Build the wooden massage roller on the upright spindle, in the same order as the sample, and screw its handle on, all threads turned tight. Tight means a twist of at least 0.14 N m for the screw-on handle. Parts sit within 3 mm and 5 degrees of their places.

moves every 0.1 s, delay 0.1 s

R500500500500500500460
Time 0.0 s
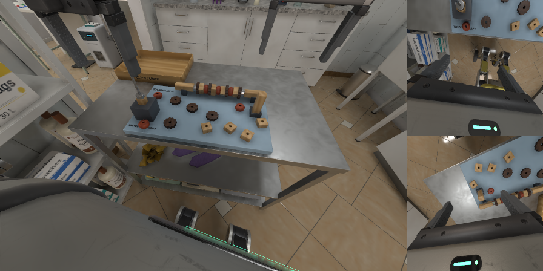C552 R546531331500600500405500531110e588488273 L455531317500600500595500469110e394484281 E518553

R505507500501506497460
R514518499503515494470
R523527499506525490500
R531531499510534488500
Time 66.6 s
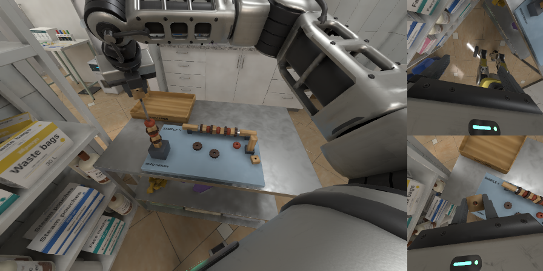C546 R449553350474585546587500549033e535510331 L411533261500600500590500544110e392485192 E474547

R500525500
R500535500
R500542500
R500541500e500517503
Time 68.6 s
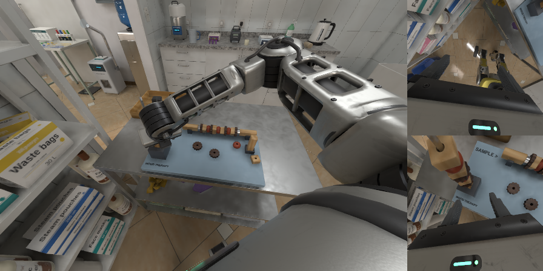C546 R464595336477584548590500544063e542527334 L411532261500600500590500544110e392485192 E474547

R538533528500504500500e534514499
R538531530500504500500e532510497
R538530531500504500500e532509496
R536528529500503499500e528510495
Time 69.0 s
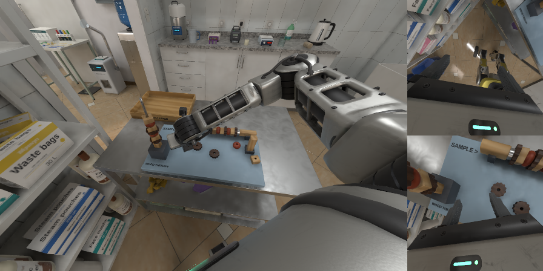C546 R480610347479585549592500539063e556535334 L411533262500600500590500544110e392485192 E474547

R529522524500503499500e521506496
R519514516500502500500
hold
R502501501
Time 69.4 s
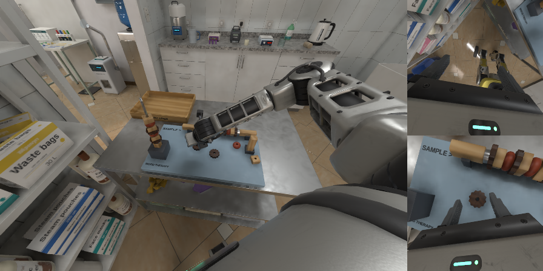C546 R492619357482585549594500535063e565537332 L411533261500600500590500544110e392485192 E474547

hold
hold
R498506502
R496512504500499500500
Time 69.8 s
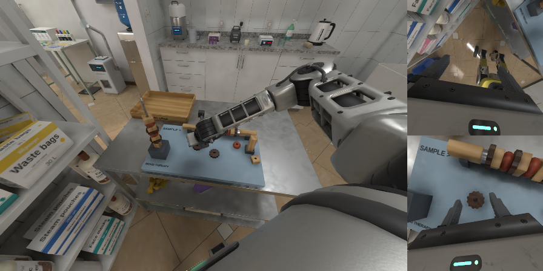C546 R493620358482585550594500535063e566537332 L411533262500600500590500544110e392485192 E474547

R496516504
R498516503
R499511502
R500506501
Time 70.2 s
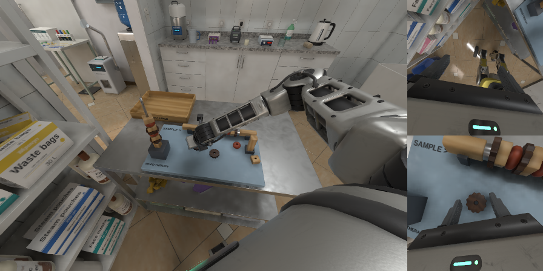C546 R491627359481585549593500536063e563542332 L411533261500600500590500544110e392485192 E474547

hold
hold
R500500500500500500472
hold
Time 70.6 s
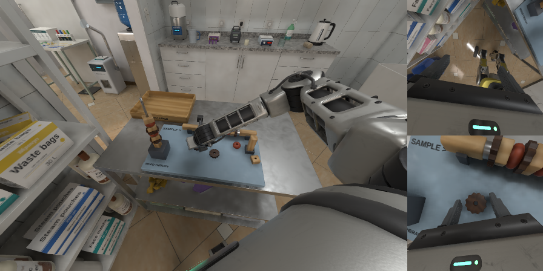C546 R491627359481585549593500536062e563542332 L411533261500600500590500544110e392485192 E474547

hold
hold
R500497500
R499486499
R498471498e503482502
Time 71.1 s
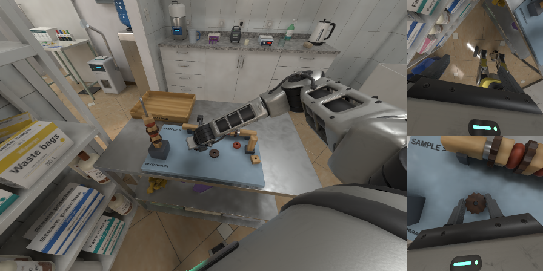C546 R492627359481585549593500536046e563542332 L411533261500600500590500544110e392485192 E474547

R492457496500499500500
R487449492500498500500
R482446489500498500500
R481446489500498500500e492472502 Le499500500
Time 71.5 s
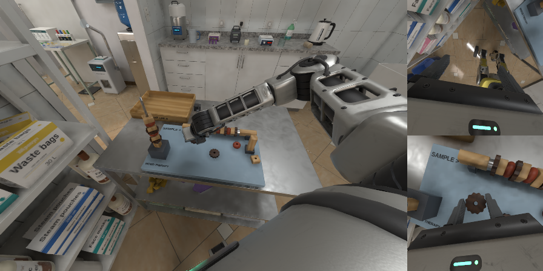C546 R488610358480585549593500537046e565533333 L411533261500600500590500544110e392485192 E474547

R480447489500497500500e490471501
R480447488500497500500e490473500
R480447488500497500500e489474499
R480446488500497500500e487471497
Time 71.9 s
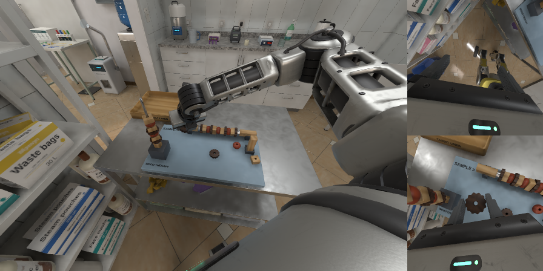C546 R479585352478585549591500541046e560519333 L411533262500600500590500544110e392485192 E474547

R480447488
R479448488500498500500
R478450488500497500500
R476455489500497500500
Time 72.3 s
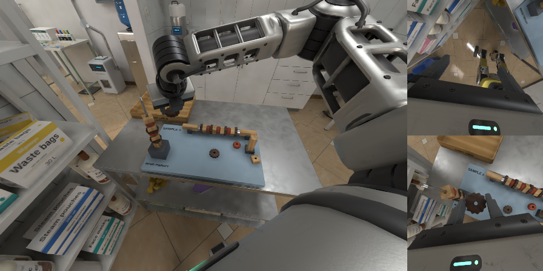C546 R471562347477585548590500544046e553507331 L411533261500600500590500544110e392485192 E474547

R467469497500497500500
R459484508
R459496514500498500500
R467501514
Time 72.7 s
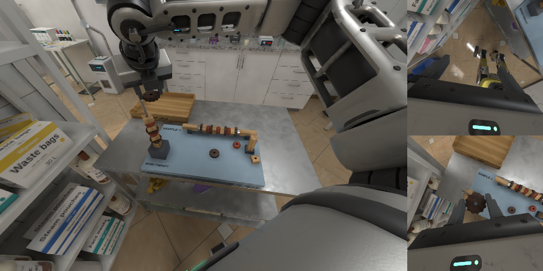C546 R456550347476585547588499547046e539504330 L411533261500600500590500544110e392485192 E474547

R481501509
R494501503500499501500
hold
hold
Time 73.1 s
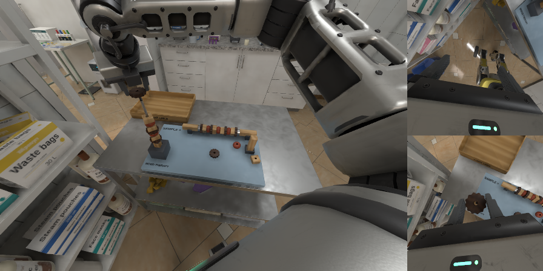C546 R449551350474585546587500549046e535505330 L411533262500600500590500544110e392485192 E474547

R500502501
R500506501
R501510501
R500515500e500502501
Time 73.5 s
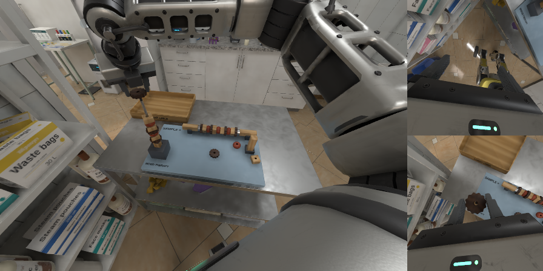C546 R449552350474585546587500549046e535506330 L411533262500600500590500544110e392485192 E474547

R500527500
R500539500
R501540500
R500532500
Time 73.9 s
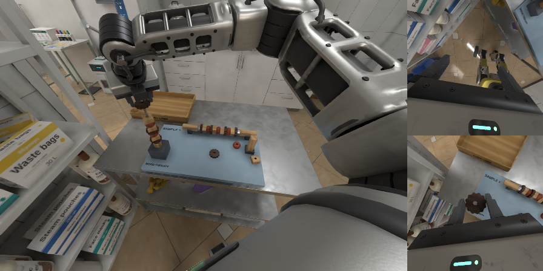C546 R449565350474585546587500549046e535512331 L411533262500600500590500544110e392485192 E474547

R500518500
R500507500500500500514
hold
hold
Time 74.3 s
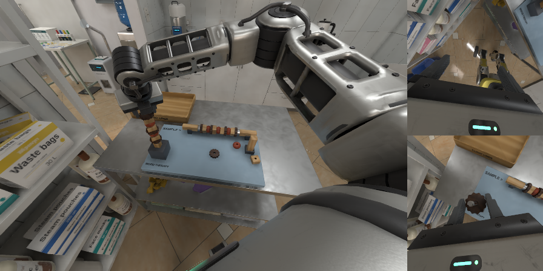C546 R449572350474585546587500549060e535514332 L411533261500600500590500544110e392485192 E474547

hold
R501500498
R507499489
R513499478500501500494
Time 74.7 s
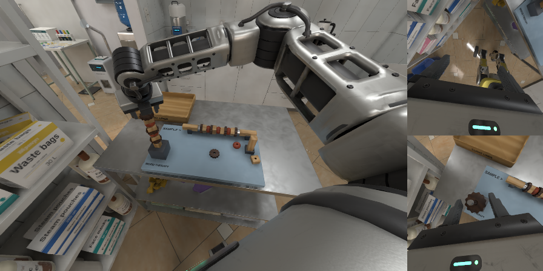C546 R450572348474585546587500549060e535514332 L411533261500600500590500544110e392485192 E474547

R520503469501504500500
R525510467501509500500
R529516476501514500500
R531520488502517500500e502504501
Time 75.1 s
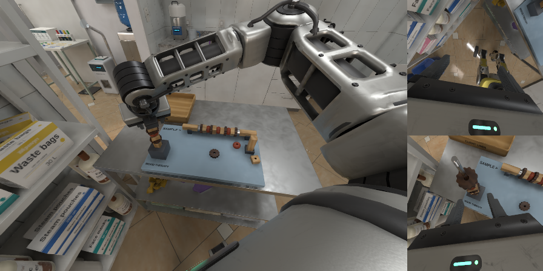C546 R461576336480584550592500538054e538514333 L411533262500600500590500544110e392485193 E474547

R533522499502519500500e505506502
R534521505502519500500e509507503
R536520509502519500500
R537520512502520500500
